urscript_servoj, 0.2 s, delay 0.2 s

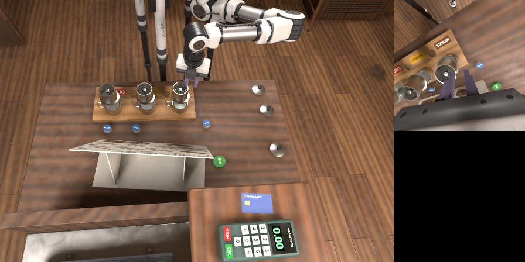R joints -29 103 71 128 -112 -96 -62, 517 -216 193, 1 -1 -100, 64 77 0, 23. Torso joints 637. Base. Camera 1013 -539 973, -36 28 -89, 49 87 7
servoj([-0.5090, 1.8052, 1.2324, 2.2331, -1.9541, -1.6796, -1.0871])
rq_move(202)
set_torso([0.637])
set_base([0.000, 0.000, 0.0000])

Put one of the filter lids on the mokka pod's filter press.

servoj([-0.8257, 1.7139, 1.2656, 2.2628, -1.8691, -1.7105, -0.7812])
rq_move(168)
set_torso([0.636])
set_base([0.000, 0.000, 0.0001])
